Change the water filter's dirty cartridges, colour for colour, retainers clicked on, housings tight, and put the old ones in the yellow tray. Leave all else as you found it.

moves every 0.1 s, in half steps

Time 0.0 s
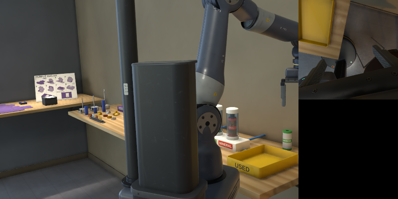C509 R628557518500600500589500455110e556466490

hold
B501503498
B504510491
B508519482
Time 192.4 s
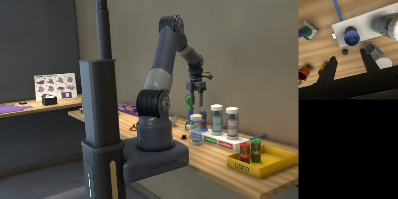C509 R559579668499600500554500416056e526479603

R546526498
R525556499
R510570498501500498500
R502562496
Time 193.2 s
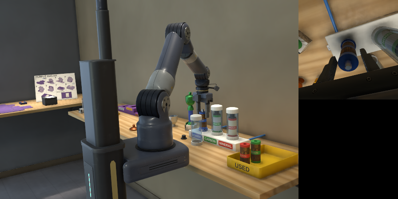C509 R566596668500600500554500416055e533487610

hold
hold
hold
hold
R499480497500500500495
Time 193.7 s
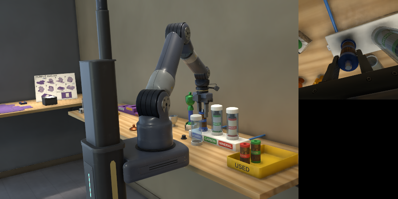C509 R566596669500600500554500416040e533487610

R499458497
R499426497
R499402497
R499384497
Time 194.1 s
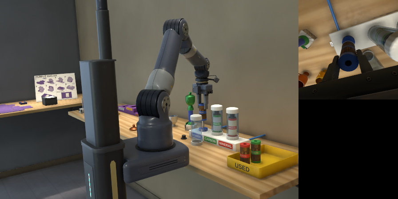C509 R566581669500600500554500416040e530482605

R501380494
R513390473
R528402449
R543432423
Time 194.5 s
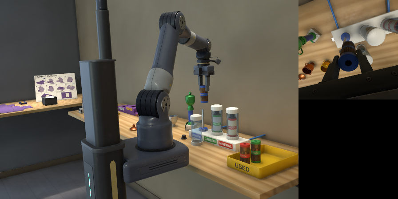C509 R569558663500600500554500416040e526475595

R553460403
R558484393
R559498391
R560504393
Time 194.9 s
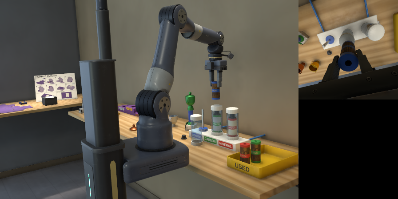C509 R581553642499600500554501416040e526470583

R561506392
R559508391
R559510391499500497500
R557516394
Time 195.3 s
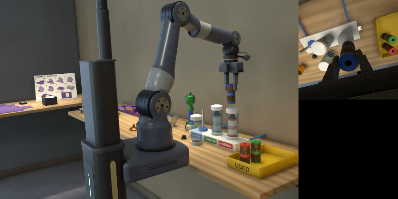C509 R594555619500600500554501416040e528469575

R559522395
R557532399
R554544400
R551558407
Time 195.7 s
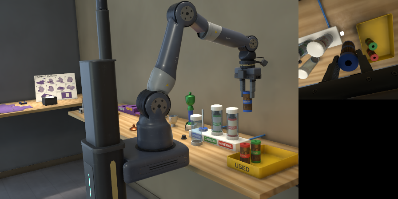C509 R607562597500600500554501416040e535470569

R546570416
R540586428
R530598444
R520608459
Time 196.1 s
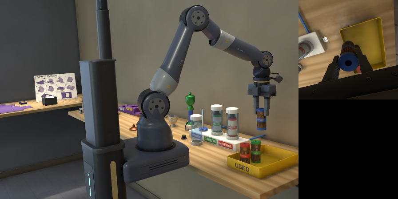C509 R616580581500600500554500416040e547476566

R513614473
R506606487
R502590496
R498562499
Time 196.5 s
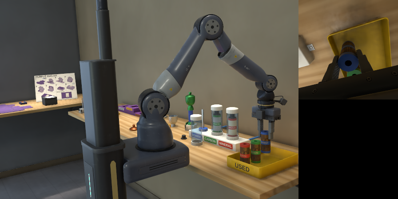C509 R618603578500600500555500416040e560485567

R498536499
R498514499
hold
R498498499
hold
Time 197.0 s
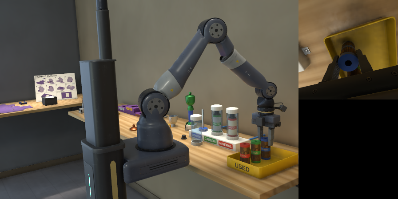C509 R618608578500600500555500416040e562487567

hold
hold
R499498502
hold
hold
R498500499
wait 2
R498498499500500500516
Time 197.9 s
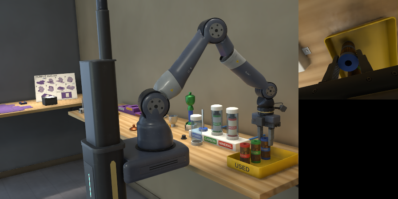C509 R618608578500600500555500416040e562487567

hold
hold
R498496499
R498482499
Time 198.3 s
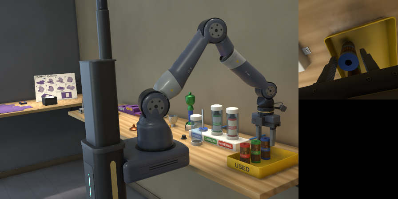C509 R618608578500600500555500416056e562487567

R498460499
R496428503500498500500
R493402510500496500500
R480392526500492500500
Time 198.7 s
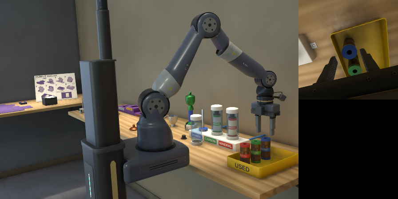C509 R617594579500600500556500417056e554481567

R465396543500490500500
R450414565500490500500
R438436579500492500500
R430454590501492503500
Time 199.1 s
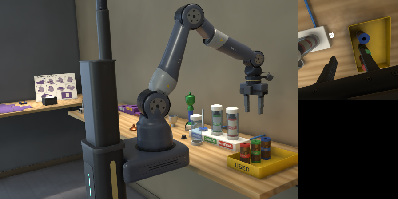C509 R607575592501600500561499421056e539472569

R430470592501490503519
R428482596500490500500
R424492599500490500500
R424498599502492501500
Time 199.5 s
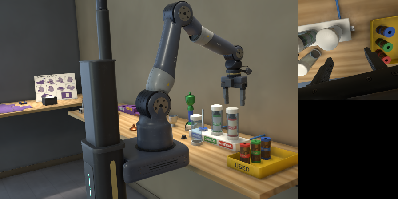C509 R593570610501600499566499425074e529469574

R425504597502492501500
R424506599502490501500
R424506599502490501500
R427506598502492501500
